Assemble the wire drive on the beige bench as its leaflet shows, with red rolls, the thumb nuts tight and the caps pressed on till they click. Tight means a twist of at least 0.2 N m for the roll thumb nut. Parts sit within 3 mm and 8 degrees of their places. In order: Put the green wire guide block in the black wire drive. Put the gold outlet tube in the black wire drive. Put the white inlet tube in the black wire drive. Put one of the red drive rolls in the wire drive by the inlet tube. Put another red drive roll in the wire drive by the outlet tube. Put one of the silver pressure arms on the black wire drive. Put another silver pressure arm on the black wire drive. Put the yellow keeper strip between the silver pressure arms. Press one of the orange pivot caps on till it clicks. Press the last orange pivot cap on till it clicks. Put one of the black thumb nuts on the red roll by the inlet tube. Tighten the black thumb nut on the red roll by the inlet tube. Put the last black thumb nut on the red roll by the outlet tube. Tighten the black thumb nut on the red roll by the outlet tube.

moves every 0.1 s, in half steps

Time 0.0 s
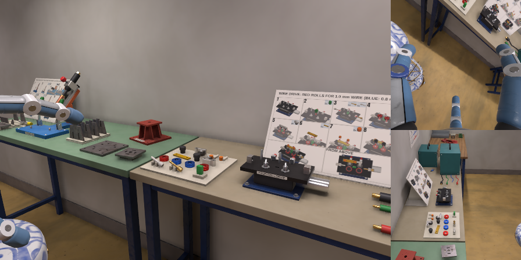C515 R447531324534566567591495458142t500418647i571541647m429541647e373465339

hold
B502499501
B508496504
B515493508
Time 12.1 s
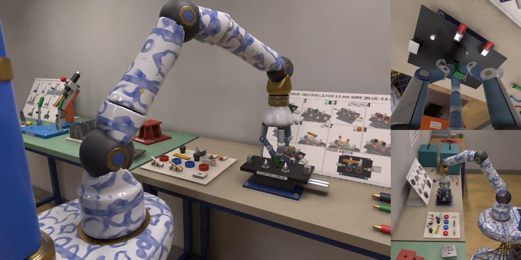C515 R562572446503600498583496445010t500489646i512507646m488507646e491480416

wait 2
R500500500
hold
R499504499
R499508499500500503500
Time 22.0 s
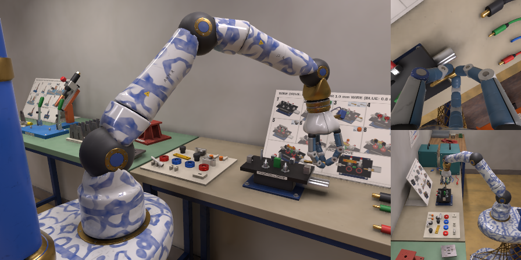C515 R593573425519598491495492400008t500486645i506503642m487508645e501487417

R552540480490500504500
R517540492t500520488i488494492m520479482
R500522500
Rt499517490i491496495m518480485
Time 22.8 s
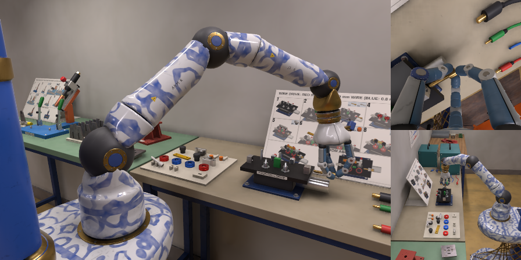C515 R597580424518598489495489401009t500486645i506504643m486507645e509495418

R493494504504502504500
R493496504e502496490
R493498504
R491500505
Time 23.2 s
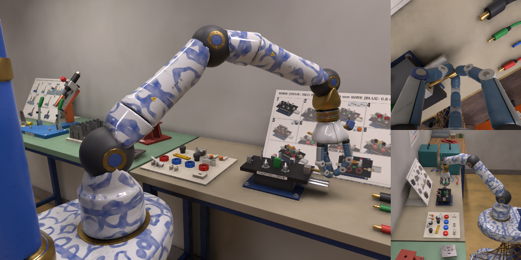C515 R595579425516598490494491401009t500486645i506504643m486507645e508494417

R491500505499500501500
R491500505t499515492i497498499m515483488
R488500508t499518490i493495496m518481485
R500498500t499520488i489493493m521479482
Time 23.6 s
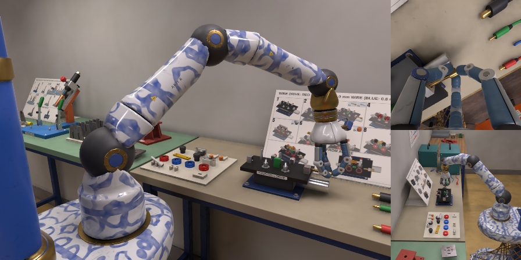C515 R594579425516598489494490401009t500486645i507505644m487508645e508493418

Rt499520488i488492492m521479481
Rt499520488i489493493m522479481
Rt499520488i490494493
hold
Rt499519488m521479481
R500500500
R504500499
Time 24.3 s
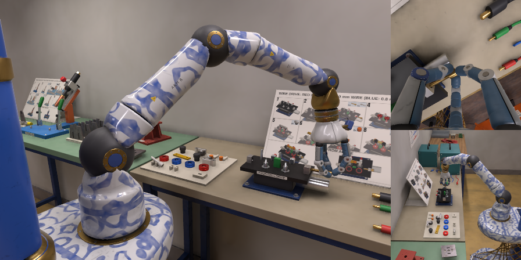C515 R595579425516598489494490401008t500486645i506504643m487508645e508494418

R506500497501500501500
R504498496504500504500t499514493i499499500m514483489
R503498497507498507500t499514493
R499498501t499515492m516482487
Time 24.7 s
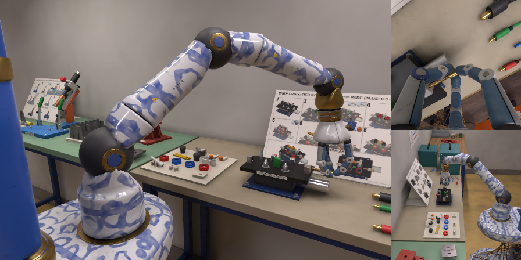C515 R596579424514599491495492400009t500486645i507504643m487508645e510495416

R496500504t499515491i498498498
R491500505t499516491m516483487
R491498505t499516491
R490498507t499516491i496497498m517482486
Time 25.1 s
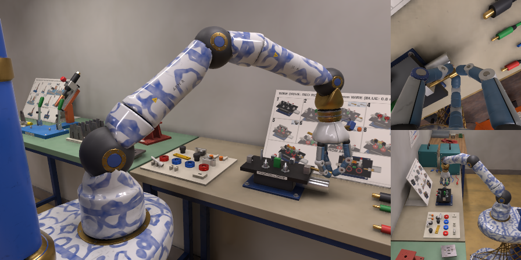C515 R595579425512599493495493400009t500486645i508505644m487508645e510495416

R500500500t499520488i490494494m521479481
Rt499521487i489492493m522478480
Rt499521487i490493493
Rt499519489i491494494m521479482
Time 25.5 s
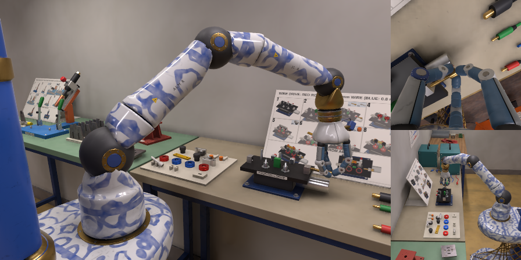C515 R595579425512599493495493400008t500487645i507504643m487508645e510495416

Rt499519489m520479482
Rt499519489
Rt499519489m521478481
R501498499t499519489
R506498497t499519489
R506496497t499517490i494496496m518480484
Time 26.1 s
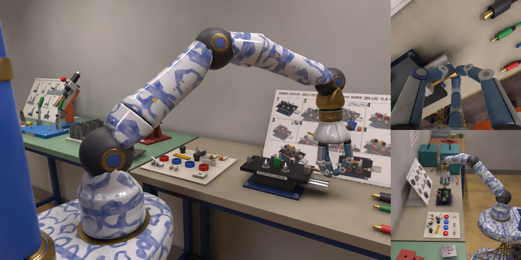C515 R596579425512599493495493400008t500486645i506504643m487508645e510495416

R503494500t499513493i500499500m514483489
R499496501t499514493m515483488
R494498503t499515492m516482487
R493500504t499515492i498498499
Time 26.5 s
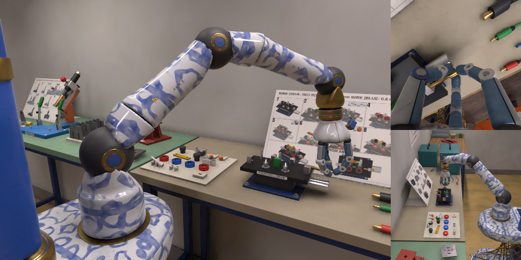C515 R595578425512599493495493400009t500486645i508504644m487508645e510495416

R491500505t499516491
R490498507t499516491i496497498m517482486
R500498500t499518489i493496495m519480483
Rt499519489i492495495m520479483
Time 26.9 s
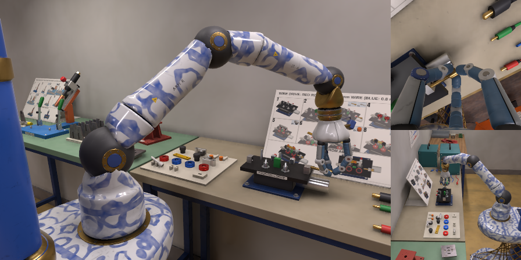C515 R595578425512599493495493400008t500486645i507504644m488508645e510495416

Rt498519489
Rt498518490
Rt498518490m519479483
Rt498518490
Rt498520488i491495494m521478480
R503500500t498520488
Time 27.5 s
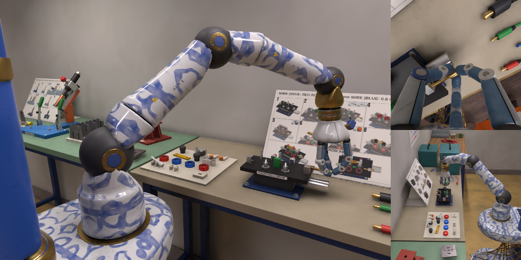C515 R595578425512599493495493400008t500486645i507504644m488508645e510495416

R507500496t498519488m520478481
R506502495t498515492i497498498m514481487
R500506494t499513493i499499499m513483489
R496506496t499514492m514482488
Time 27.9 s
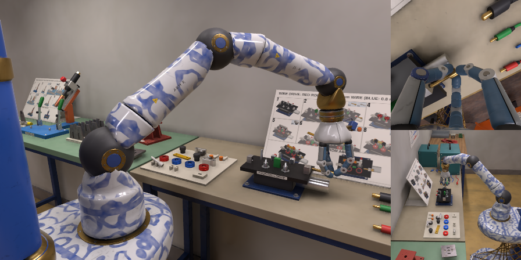C515 R596579424512599493495493400009t500486645i508504644m487508645e511496416

R494502500t499515492i498499499m515482487
R493500504t499515492
R491500505t499515492
R491498505t499515492
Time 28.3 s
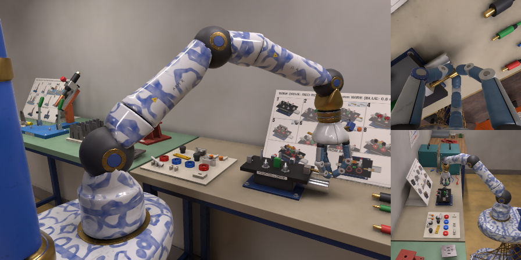C515 R594580425512599493495493400009t500486645i508504644m488508645e510495416

R490498507t499516491i495497498m517481486
R500500500t499519489i491495495m520479483
Rt499520488i489494493m521478481
Rt499520488i490495494
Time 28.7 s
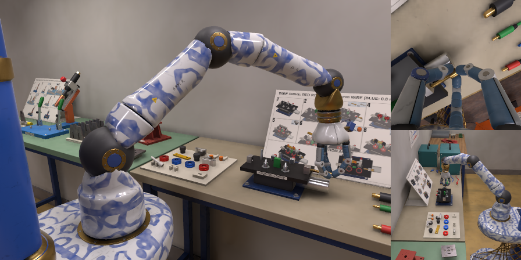C515 R594580425512599493495493400008t500487645i507504644m488509645e510495416

R499498501t499519489i491495494m520478482
Rt499518489m519478482
Rt499519489
R500498500t499520488m520477481
R504498499t499519488
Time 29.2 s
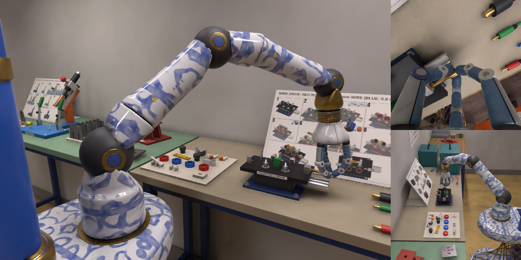C515 R594579425512599493495493400008t500487645i507504643m488509645e510495416

R507498496t499516491i495498497m516479486
R504496496t499513493i498500499m512483489
R500494497t499513493m513482489
R496494501t499515492i498499499m515482487
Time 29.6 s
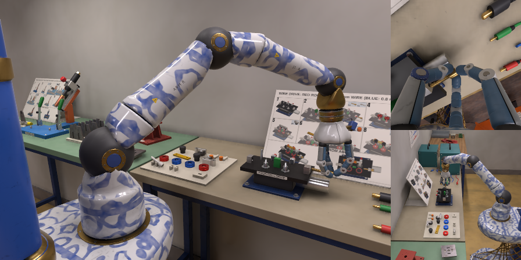C515 R595579424512599493495493400009t500486645i507504644m487508645e510495416

R494496503t499515492
R493498504t499515492
R491500505t499515492i496498498m516481487
R490500507t499516491m516480486
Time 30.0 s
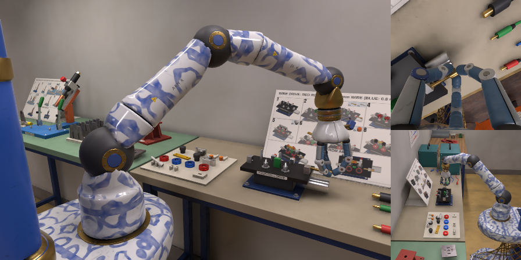C515 R594578424512599493495493400009t500486645i508505644m488509645e509494416

R500498500t499518490i493496496m518479484
Rt499518489i491495495m519478483
R500500500t499518489i492496495
Rt499518489
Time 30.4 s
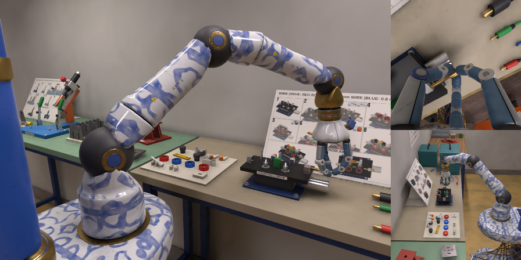C515 R594578424512599493495493400008t500487645i507504644m488509645e509494416

Rt499518490m518479484
R499500501t499517490
Rt498519489i490495494m520477482
R504500499t498520488m520477481
R507500496t498519489m519477482
